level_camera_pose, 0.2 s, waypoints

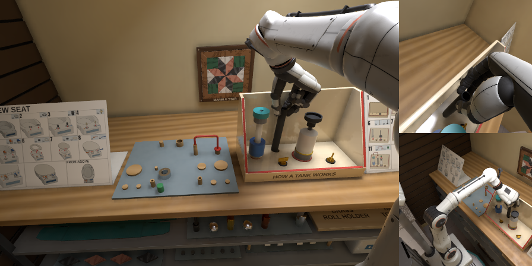R 270 325 620, -6 99 14, 94 1 33, 14, tips 21 48 176, 34 81 177, 9 85 177, -14 61 79, -31 60 72. Base. Camera 531, -3 54 84, 100 5 0
R567581405494599514594501533014t500500500i500500500m500500500r500500500l500500500 B500500500

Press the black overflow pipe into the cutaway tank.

R568582405494599514594502533000t505538484i496481493m499479490l500501500
